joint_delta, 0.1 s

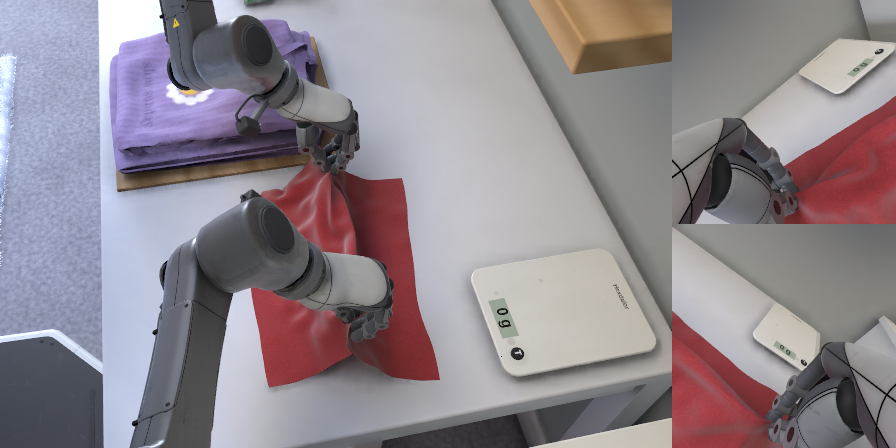R joints 55 47 -72 116 25 -80 87, 671 -131 100, 2 0 -100, 100 -5 2, 0, tips 18 45 133, 25 57 136, 4 54 135, -11 52 132. L joints 89 49 -116 113 29 -54 113, 684 119 101, 2 0 -100, -100 6 -2, 0, tips 19 -49 132, 24 -60 135, 7 -56 134, -11 -54 131. Torso joints 697. Base. Camera 559 -537 868, 12 58 -81, 98 -19 2

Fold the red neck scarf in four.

R513509513517524484494500t505537479i494475488m501488494r500500500 L521512504521525490491500t504468481i497522489m499509495r500500500
